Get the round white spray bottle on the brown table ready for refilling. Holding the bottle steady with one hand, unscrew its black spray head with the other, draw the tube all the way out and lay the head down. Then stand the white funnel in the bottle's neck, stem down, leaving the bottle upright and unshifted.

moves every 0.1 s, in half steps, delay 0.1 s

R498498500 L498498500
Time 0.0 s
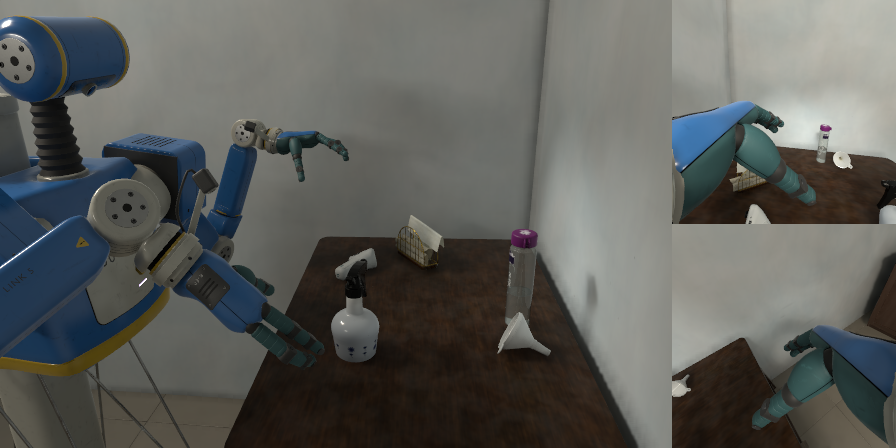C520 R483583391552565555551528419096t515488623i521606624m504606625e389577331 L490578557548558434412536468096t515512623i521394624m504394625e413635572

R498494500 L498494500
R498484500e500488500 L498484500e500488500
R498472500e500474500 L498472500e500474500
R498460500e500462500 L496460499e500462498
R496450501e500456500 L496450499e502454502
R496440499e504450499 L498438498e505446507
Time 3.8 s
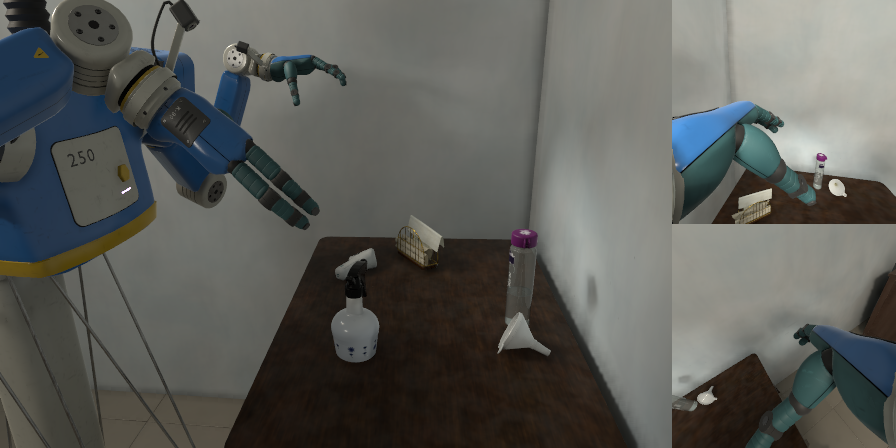C520 R483539391552565555551528419096t516464606i521630607m504630609e389533331 L490534557548558434412536468096t515512623i521395624m504394625e413591572

R503534520503490493500m500488509 L503512479511522492500t500487501i500513501m500512500
R510558533504484489500t500509506m500494504 L508520464518540489500t500488500i500511500m500512500
R514580546506480487500i500495502m500498500 L511530447526554483500t500488500i500511500m500512500
R516604560507474483500t500493496i500499501m500499501 L515538436531566478500t500496500i500501500m500501500
R520618568509470480500t500497498 L516542430532570476500t501480498i500511499m500506499e550502485
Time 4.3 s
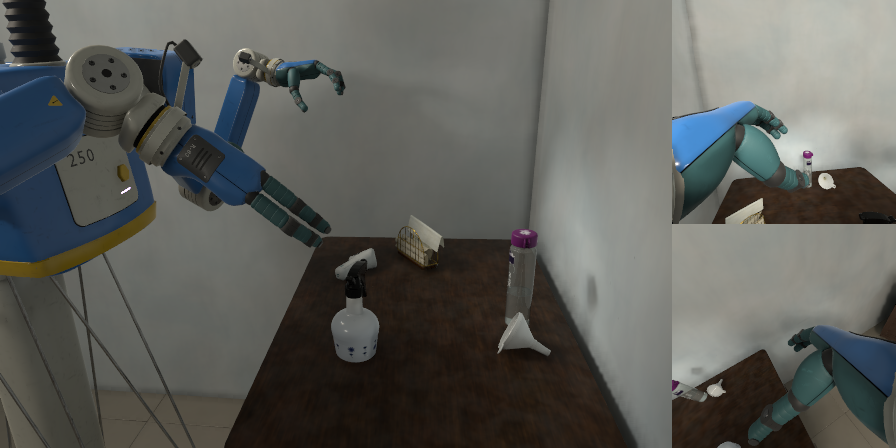C520 R485550398551560562561526425096t515477617i521616618m504617619e388542332 L491538550536563431411545495066t515494624i521413626m504412625e416592570

R520626572510468478500t500499499 L516540430534572476500t500497500i500502500m500502500
R522622571510470478500e489608541 L514538429534570476500t501479497i500515498m500510499
R521622574510470478500t500503502e492600546 L516540426534572476500t499506500i500498500m500502500
R520614572509474480500t500509504i500494502m500496501e500588549 L515542424534574476500
R520604570507478485500t500502501i500500499m500500499 L515542424534574476500t499511501e559460514
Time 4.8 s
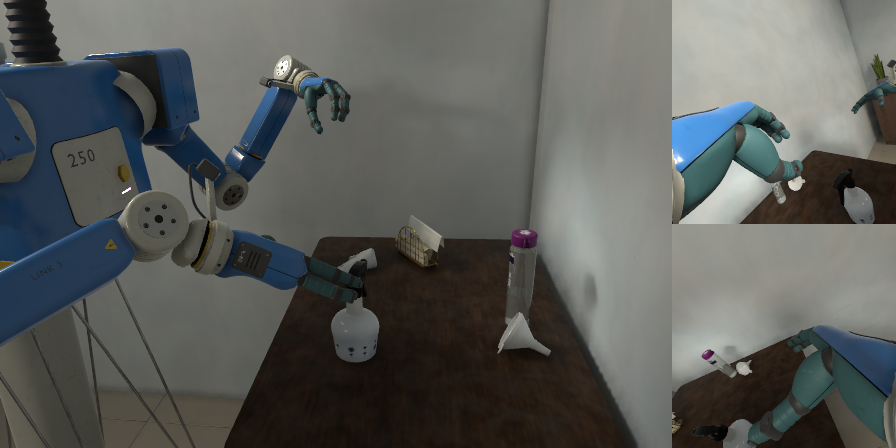C520 R491583418541545580583517448096t515476616i521616619m504617620e385572343 L495551531507579439443553563045t515480624i521422625m504419625e432589568

R520596570506480487500m500501499 L515544422536574473500e551442534
R518590570506482487500 L513548423536572475500e554436529
R517592572504482487500m500501500 L513556421534572476500e563438513
R519592574504482489500 L514564416534572476500e571440500
R521590572506484489500 L516572414532570476500e574440491
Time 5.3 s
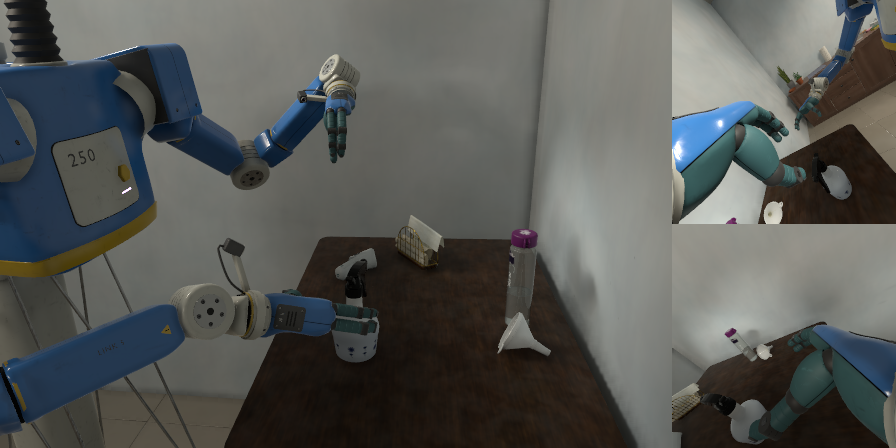C520 R495604434532537587592510462096t515478617i521616618m504617619e389585353 L498563514494593464499536593056t515488624i521418625m504418625e444578572

R521590574506484489500 L516576416532568476500e577446477
R518586570504484489500 L514578416530566476500e578456460
R516574560502486489500 L512578415530566476500e580460446
R512558547503490491500 L512578417531566478500e578462434
R508540533503492493500 L511572423529562479500e571468427
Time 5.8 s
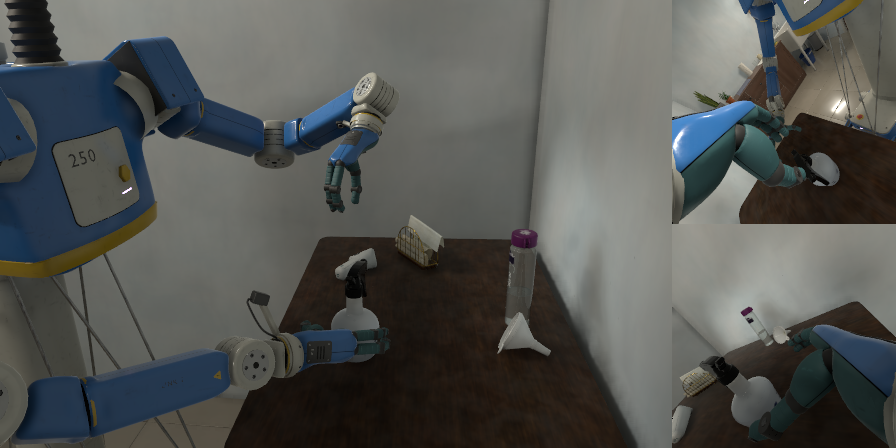C520 R501628453522531593597501477096t515478617i521616618m504617619e402594369 L504585493502600495562502579056t515489624i521418625m504418625e467563562

R503524520 L507562434525552481500e557472433
R501510508 L504542453518536487500e538484449
R498500502500500500500 L501524471511522492500e522492466
L498510488503510495500
hold
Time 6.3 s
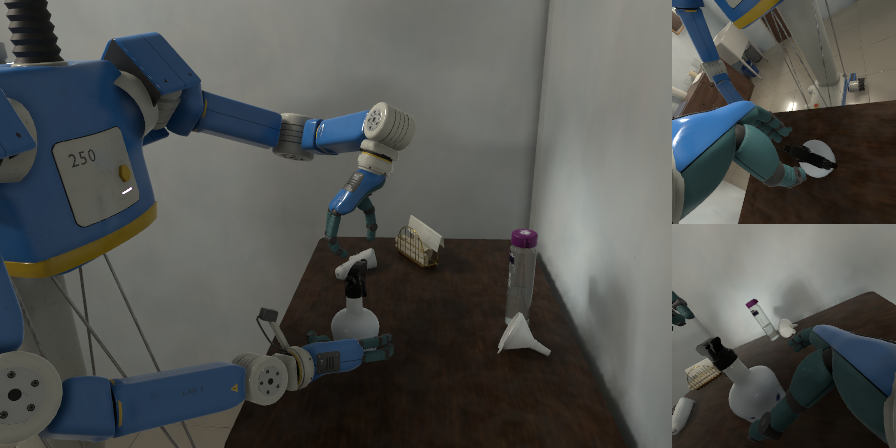C520 R502633457520529594598500480096t515478617i521616618m504617619e404595372 L506597481514599509584483552056t515489624i521418625m504418625e476559550

hold
hold
hold
hold
R496496501 L496494499
R496494499
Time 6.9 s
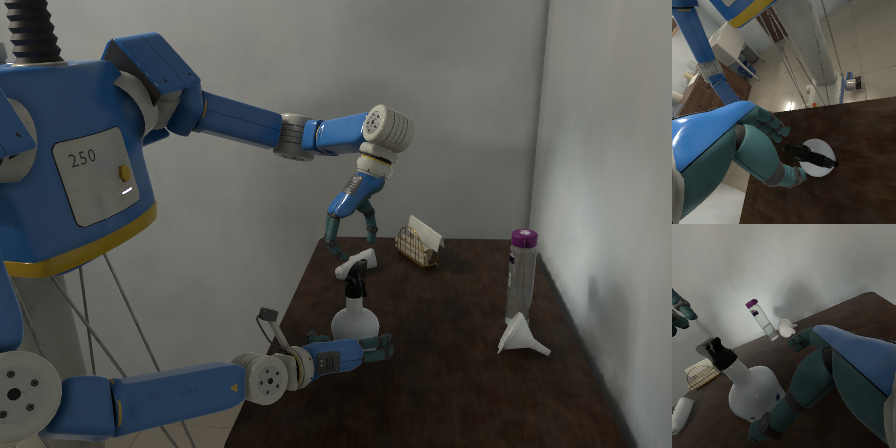C520 R502633457520529594598500479096t515478617i521616618m504617619e404595372 L506597481515598509584483551056t515489624i521418625m504418625e476559551

L496494499
hold
hold
hold
R500502510 L498504500500502500500
R501508520 L496512501
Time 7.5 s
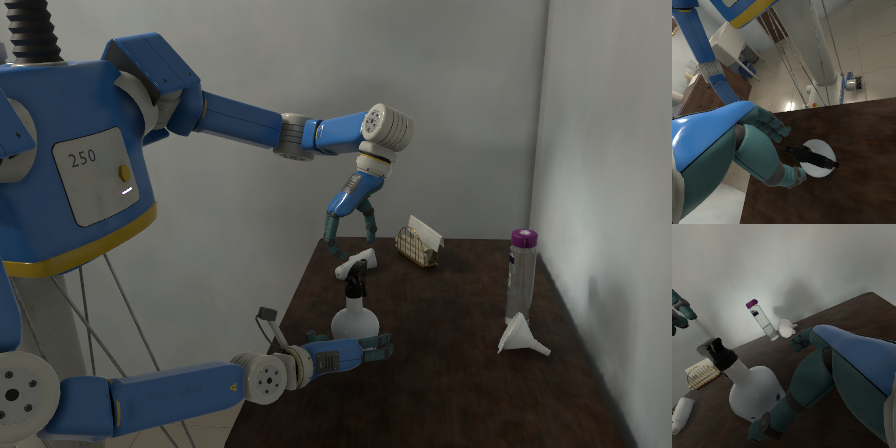C520 R502633457520529594598500479096t515478617i521616618m504617619e404595372 L506597481515598509584483551056t515489624i521418625m504418625e476559551

R503518538500498500500 L496526499500504500500
R507524552 L496536499500506500500
R509524565 L498544498
R512524571t500504502i500497502m500495503 L498546500500504500500
R511520561 L498540500
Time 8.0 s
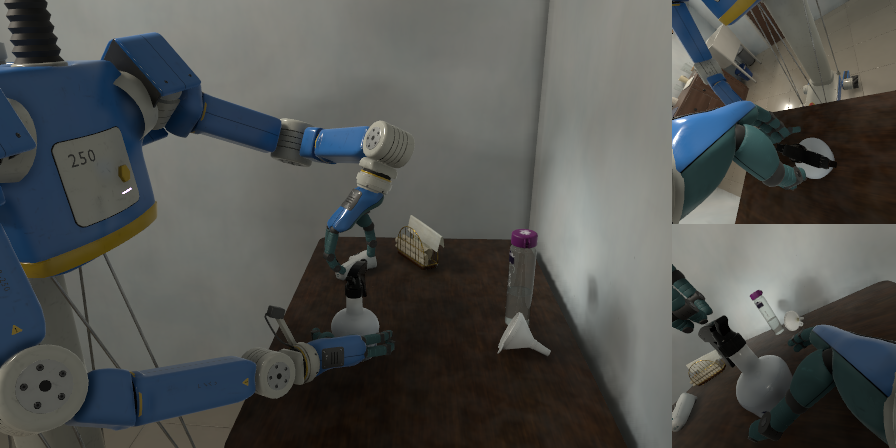C520 R504639470519529594598500480096t515478617i521615618m504616620e408599384 L506607480515599508586483548056t515489624i521418625m504418625e474563550

R506512548t500504502i500497502 L498532500
R503506530i500499500m500499500 L498518498
R501502516t500515504i500491503m500495501 L496510499
R501500504t500502501i500498501m500499501
Rt500515504i500489504m500493502
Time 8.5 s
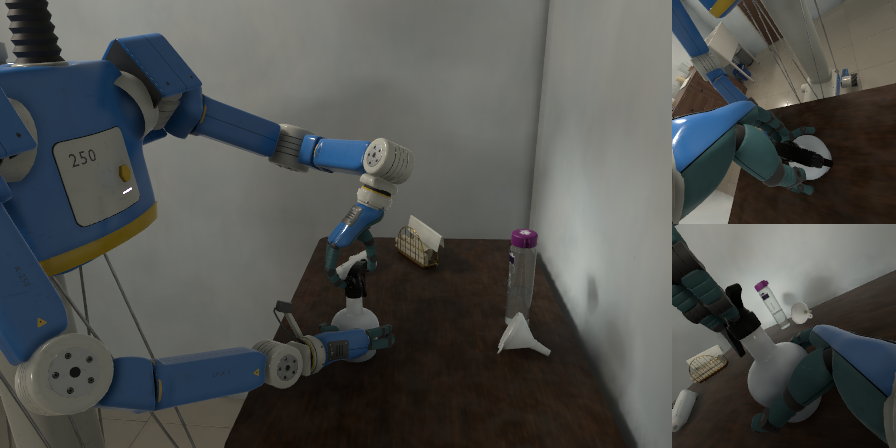C520 R505641478519529594598500480096t515489622i521608621m504610622e410601392 L505612481515599508586483548056t515489624i521418625m504418625e473565549

R498496500t500497499i500504499m500501500
Rt500511503i500495502m500496501
Rt500494500i500503500m500499502
hold
Rt500495500i500501501m500498502
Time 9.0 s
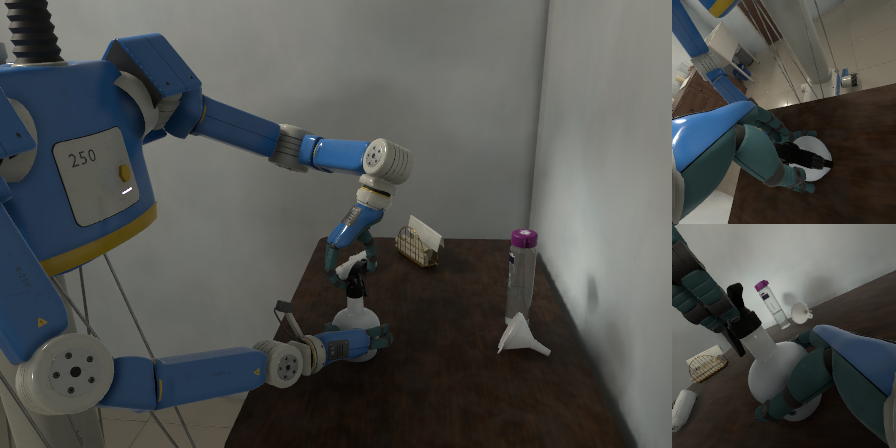C520 R505641478519529594598500480096t515489623i521608623m504607625e410601392 L505612481515599508586483548056t515489624i521418625m504418625e473565549

Rt500502501i500498502m500496501
Ri500495502m500495500
Rt501500500i500499500
Rt500499500m500496500
Rm500495500
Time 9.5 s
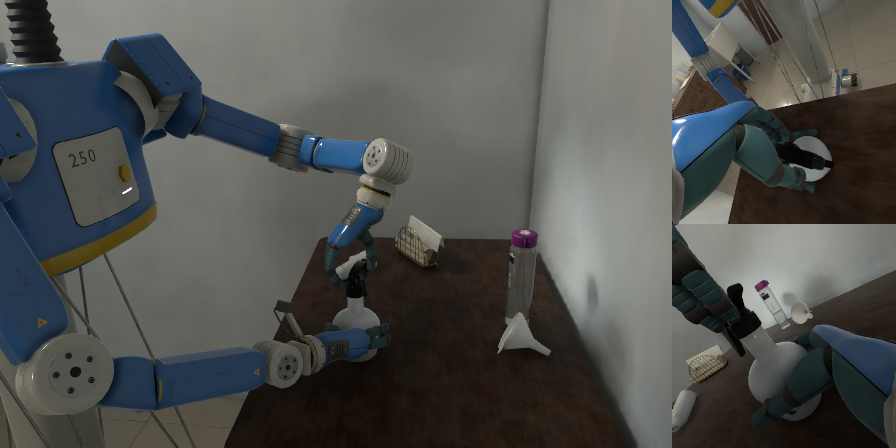C520 R505641478519529594598500480096t515489623i521606624m504601625e410601392 L505612481515599508586483548056t515489624i521418625m504418625e473565549

Ri500502500m500495500
Rm500495500
Rm500495500
Rt500507502i500494502m500498500
Rt501528505i499482505m500492500
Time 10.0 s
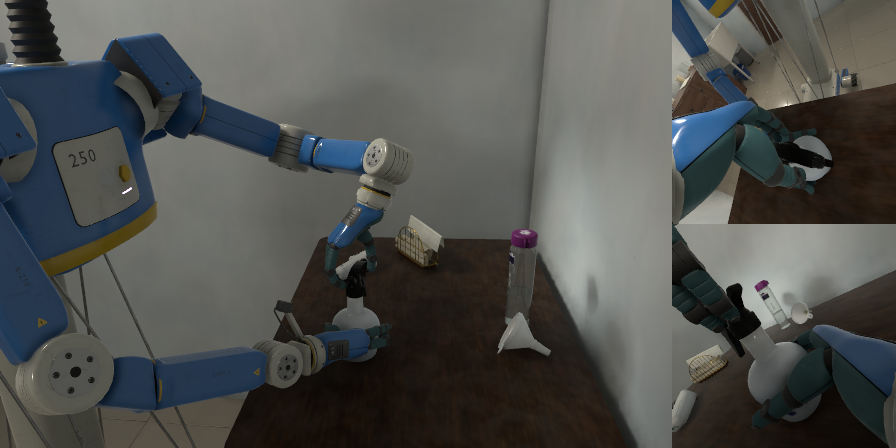C520 R505641478519529594598500480096t515488623i521607624m504595625e410601392 L506612481515599508586483548056t515489624i521418625m504418625e473565549

Rt502547502i499470504m500486499
Rt502551499i499468503m500481498
Rt502551497i499467503m500477497
R498500498t501547496i500469502m500476497
R498502498
